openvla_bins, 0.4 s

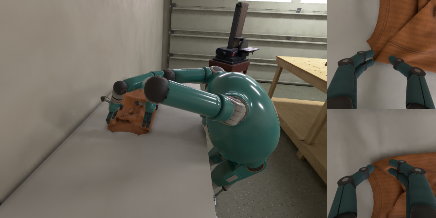R -312 57 1019, -40 70 59, 15 -58 80, 32, tips 0 -25 146, 12 24 146, -12 24 147. L -102 79 1003, -26 84 47, -2 -49 87, 32, tips 0 25 146, 12 -24 147, -12 -24 147. Base. Camera 622, 4 -87 -49

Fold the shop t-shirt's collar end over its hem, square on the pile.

128 141 133 132 129 127 65 128 128 128 128 128 128 128 128 128 126 141 135 129 123 125 64 128 128 128 128 128 128 128 128 128 128 128 128
